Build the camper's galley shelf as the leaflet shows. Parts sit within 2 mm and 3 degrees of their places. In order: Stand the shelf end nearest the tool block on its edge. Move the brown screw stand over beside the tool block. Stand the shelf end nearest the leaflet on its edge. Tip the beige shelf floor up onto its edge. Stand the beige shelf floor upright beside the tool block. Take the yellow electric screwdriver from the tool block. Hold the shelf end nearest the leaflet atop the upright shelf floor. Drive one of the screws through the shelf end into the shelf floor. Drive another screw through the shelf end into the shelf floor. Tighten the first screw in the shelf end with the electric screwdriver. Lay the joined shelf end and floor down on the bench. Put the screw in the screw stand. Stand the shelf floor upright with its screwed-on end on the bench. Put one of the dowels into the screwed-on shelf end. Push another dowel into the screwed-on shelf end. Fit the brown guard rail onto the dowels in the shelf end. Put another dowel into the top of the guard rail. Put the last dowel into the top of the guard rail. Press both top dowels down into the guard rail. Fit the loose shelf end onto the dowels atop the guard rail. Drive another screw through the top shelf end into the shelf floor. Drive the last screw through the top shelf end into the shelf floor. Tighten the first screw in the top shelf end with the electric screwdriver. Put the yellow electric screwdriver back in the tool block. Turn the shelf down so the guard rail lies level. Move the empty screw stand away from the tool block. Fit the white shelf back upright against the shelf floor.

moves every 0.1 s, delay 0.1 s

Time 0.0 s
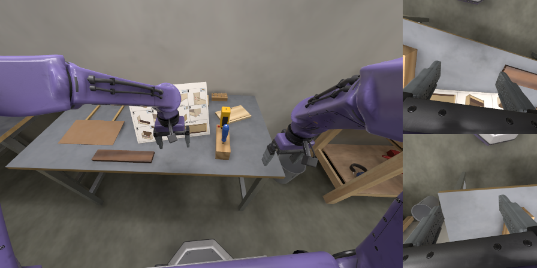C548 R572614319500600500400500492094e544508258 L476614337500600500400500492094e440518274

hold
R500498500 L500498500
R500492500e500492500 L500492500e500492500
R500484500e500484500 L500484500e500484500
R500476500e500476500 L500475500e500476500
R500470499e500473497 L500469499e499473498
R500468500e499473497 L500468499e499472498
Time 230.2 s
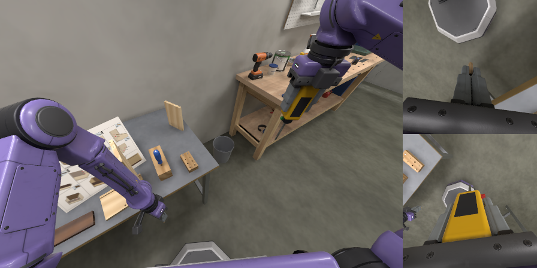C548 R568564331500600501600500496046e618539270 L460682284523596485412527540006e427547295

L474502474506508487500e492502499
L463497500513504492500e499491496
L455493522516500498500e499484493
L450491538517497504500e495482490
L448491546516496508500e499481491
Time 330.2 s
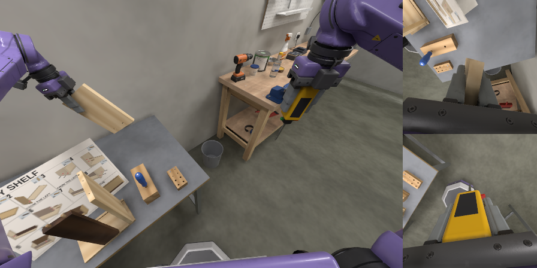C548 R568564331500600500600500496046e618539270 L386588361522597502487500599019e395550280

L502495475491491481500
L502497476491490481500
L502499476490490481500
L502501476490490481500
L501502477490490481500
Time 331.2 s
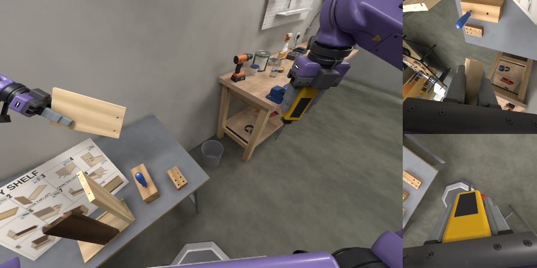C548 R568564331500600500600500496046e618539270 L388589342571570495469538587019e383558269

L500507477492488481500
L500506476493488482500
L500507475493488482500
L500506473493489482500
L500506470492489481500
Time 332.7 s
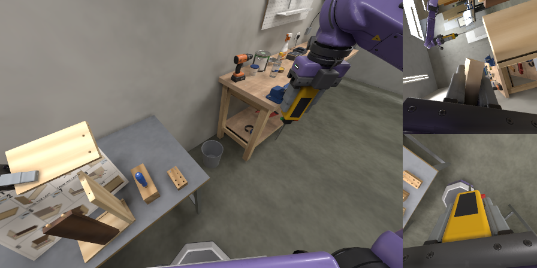C548 R568564331500600500600500496046e618539270 L391595293598504522487590541019e372586208

L509507450482493491500
L508510454482491492500
L508512457481490492500
L507514460482489493500
L507515463483489494500
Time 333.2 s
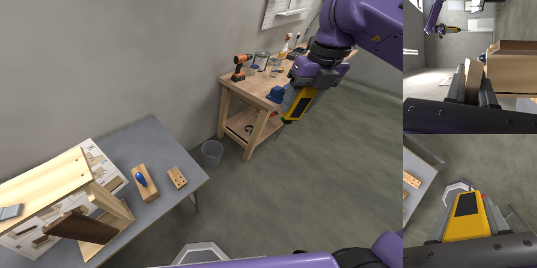C548 R568564331500600500600500496046e618539270 L394599272594499534496599513019e385589185

L504511475489492496500
L502505487494496498500
hold
hold
hold
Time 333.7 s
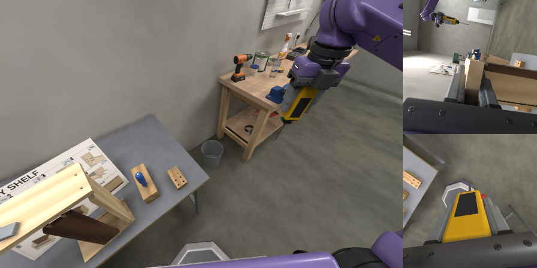C548 R568564331500600501600500496046e618539270 L396603264590500543500600499019e395586175

L484500492
L469500484
L456500478501500500500
L452500478
L452500478
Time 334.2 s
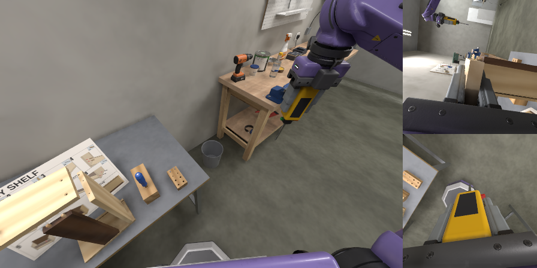C548 R568564331500600501600500496046e618539270 L385603259591500542500600499019e393585176

L455500480
L469500486
hold
L496499497
hold
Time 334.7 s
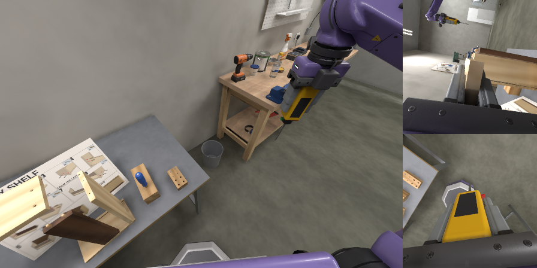C548 R568564331500600501600500496046e619539270 L371603253591500542500600499019e387583181

hold
L514499506
L528499512
L539499517502501499500
L542498518
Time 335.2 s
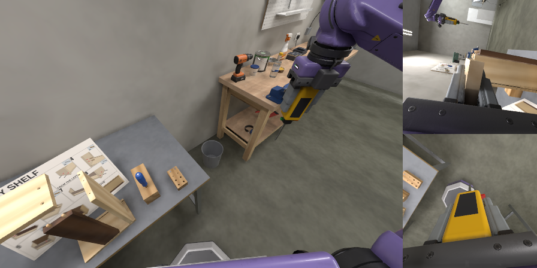C548 R568564331500600501600500496046e619539270 L377603255591500542500600499019e389583180

L543498519
L541499518
L535501515
L527503511
L516503506
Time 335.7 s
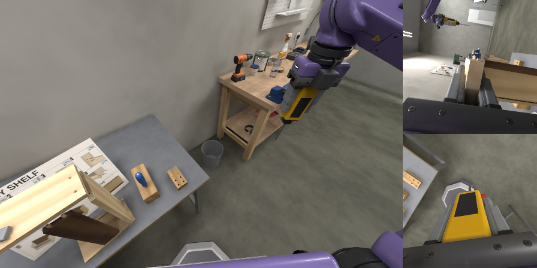C548 R568564331500600501600500496046e618539270 L393603263591500542500600500019e394586175

hold
hold
hold
L500503500501499500500
L501506500
L501507500
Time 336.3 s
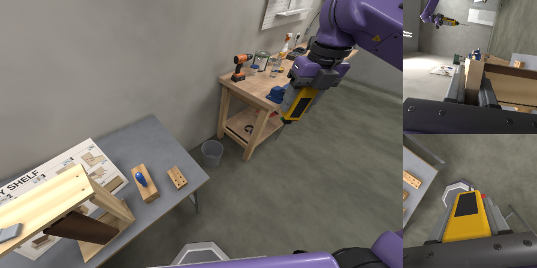C548 R568564331500600501600500496046e618539270 L396604264591500542500600500019e395586175

L500506500
L500507500500500500500
L500510500
hold
hold
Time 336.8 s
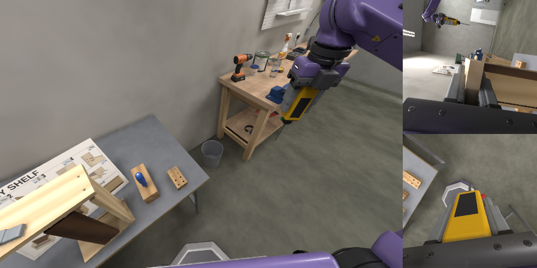C548 R568564331500600501600500496046e618539271 L396606265590496543503600502019e394587175

hold
hold
L499502500
L499496500
L500490500498500505500
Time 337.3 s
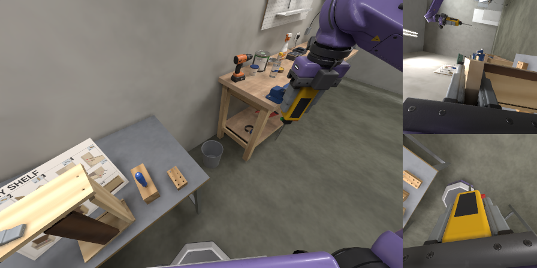C548 R568565331500600501600500496046e618539271 L396606265590495542504600502019e394588176

L500486500
L500487499
hold
hold
L500499500
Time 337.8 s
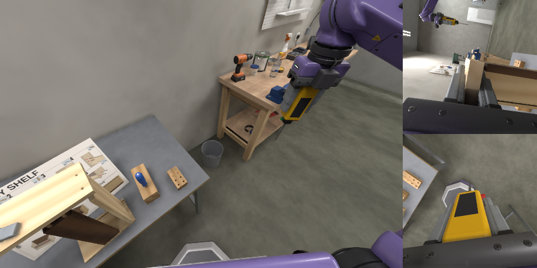C548 R568564331500600501600500496046e618539270 L396602264591501543499600500019e395586174

hold
L499498502
L495490511
L490481521501500499500
L486475529
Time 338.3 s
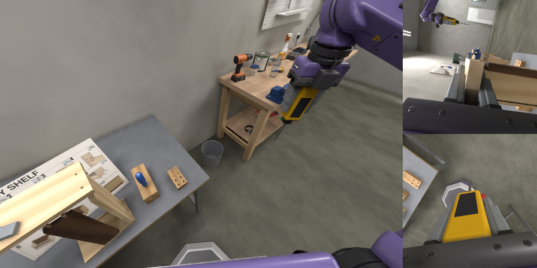C548 R568564331500600501600500496046e618539270 L396602265591500543500600500019e394586175

L486474530
L490481522
hold
hold
hold
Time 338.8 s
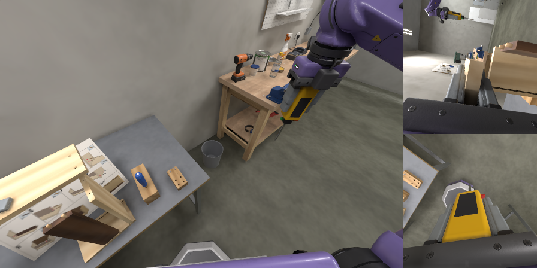C548 R568564331500600500600500496046e619539270 L391593275591500542500600500019e387586182

hold
L504508490
L508516481
L512522473
L513522472
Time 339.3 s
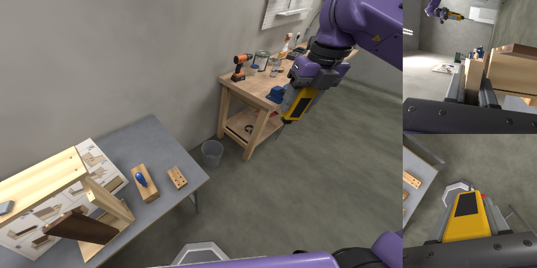C548 R568564331500600500600500496046e619539270 L392595273590500543500600500019e389586180

L511520477501501500500
L507517484
L504511492
hold
hold
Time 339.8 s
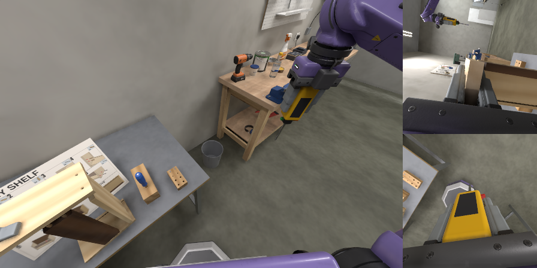C548 R568564331500600501600500496046e618539270 L396604265591499542500600500019e394586175

hold
hold
L500499499
hold
L500502499
L500505499
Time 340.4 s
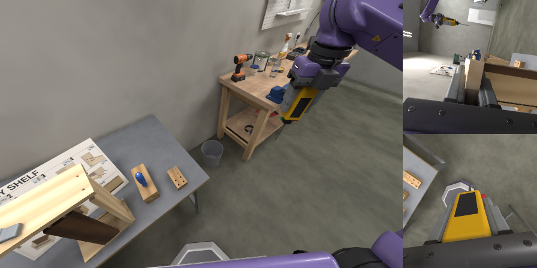C548 R568564331500600501600500496046e618539270 L396604264591500542500600500019e395586175

L500506499
L500506500
L500507500
L500508500
hold
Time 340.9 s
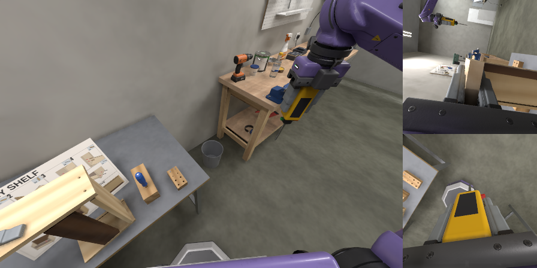C548 R568564331500600501600500496046e618539270 L396607264591499542501600501019e394586175

L501505500
hold
hold
L500507500
L501509500e498497501
L501509500e498497501
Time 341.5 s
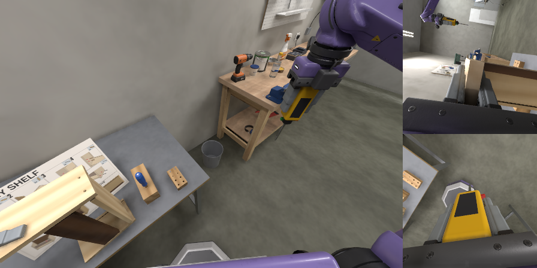C548 R568564331500600501600500496046e618539270 L396607264591498542502600501019e394587176

Le499497500
hold
hold
L500503501
L500500501499500501520
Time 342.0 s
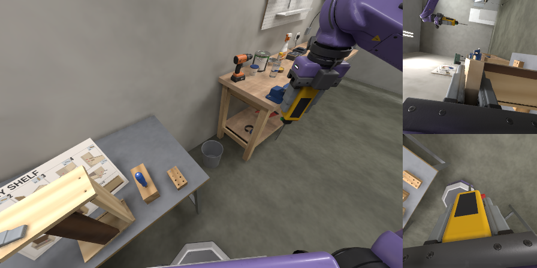C548 R568564331500600501600500496046e618539271 L396608264591498542501600501019e393586176

L500499500
hold
hold
hold
hold
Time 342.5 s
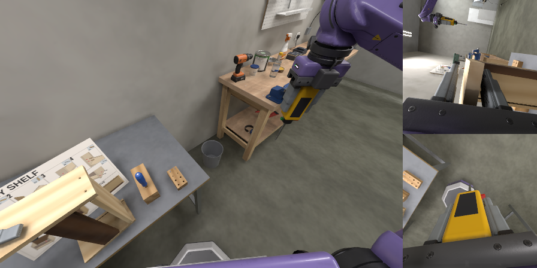C548 R568564331500600501600500496046e618539270 L396607264591499542500600501039e394585175

L500500500
hold
hold
hold
L492500496
L483500492
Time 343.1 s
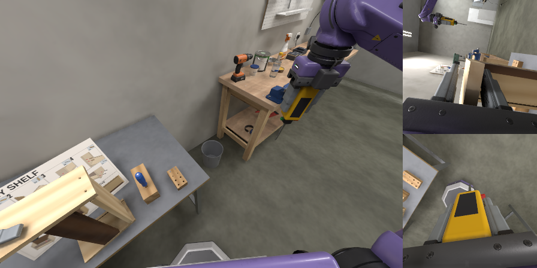C548 R568564331500600501600500496046e618539270 L396607264591499542500600501039e394585175

L473500488
L467500485
L461500482
L460500481
L470500486
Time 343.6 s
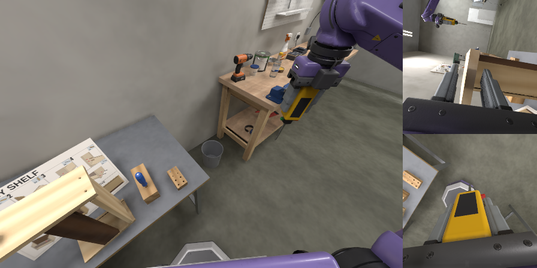C548 R568564331500600501600500496046e618539270 L383607258591500542500600501039e391584178

hold
hold
L500500499
hold
hold
